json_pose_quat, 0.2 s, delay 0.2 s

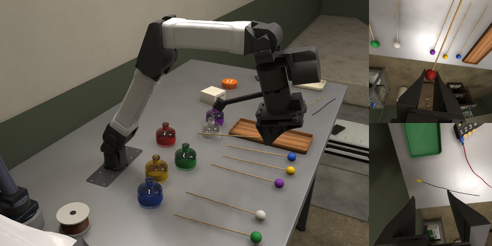R 399 -295 114, -7 0 -100, 1 100 0, 75. L 471 343 163, 26 20 -94, -1 98 20, 24. Camera 593 -432 608, -35 81 -47, 92 40 0
{"right": {"position": [0.399, -0.295, 0.114], "rotation": [0.036, -0.006, -0.999, -0.002], "gripper": 0.075}, "left": {"position": [0.471, 0.343, 0.163], "rotation": [0.133, 0.007, 0.986, 0.102], "gripper": 0.024}}

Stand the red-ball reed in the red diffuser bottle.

{"left": {"position": [0.414, 0.360, 0.233], "rotation": [0.221, -0.012, 0.967, 0.125], "gripper": 0.023}}
